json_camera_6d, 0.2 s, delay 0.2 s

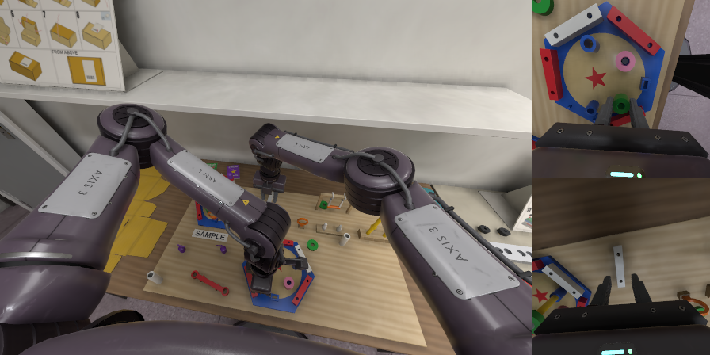R 12 81 703, 0 69 73, 97 18 -17, 36. L -4 292 517, 0 68 73, -16 72 -68, 28. Base. Camera 621, 0 -69 -73
{"right": {"position": [0.012, 0.081, 0.703], "rotation": [0.250, -0.705, 0.664, 0.968, 0.179, -0.174], "gripper": 0.036}, "left": {"position": [-0.004, 0.292, 0.517], "rotation": [0.988, 0.113, -0.107, -0.155, 0.720, -0.676], "gripper": 0.028}, "base": [0.000, 0.000, 0.000]}

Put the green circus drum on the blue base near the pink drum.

{"right": {"position": [0.012, 0.081, 0.703], "rotation": [0.250, -0.705, 0.664, 0.968, 0.180, -0.174], "gripper": 0.036}, "left": {"position": [-0.005, 0.298, 0.523], "rotation": [0.988, 0.113, -0.109, -0.157, 0.721, -0.675], "gripper": 0.000}, "base": [0.000, 0.000, 0.000]}
